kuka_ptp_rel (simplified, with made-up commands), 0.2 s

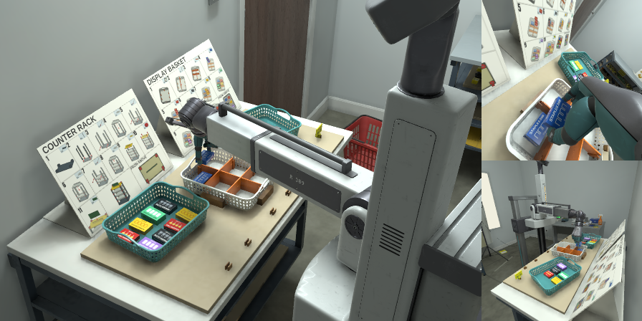R joints 7 87 163 -31 -74 71, 732 -160 119, -2 7 -100, 31 -95 -7, 30, tips 15 11 122, 15 81 123, 7 32 70, -8 29 64, -17 31 56. Torso joints 704. Base. Camera -341 934 1139, 53 -63 -56, -76 -65 1

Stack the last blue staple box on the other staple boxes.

PTP_REL {A1 -1.58, A2 -0.14, A3 -1.0, A4 -0.61, A5 -2.99, A6 5.01}
GRIP(15.7)
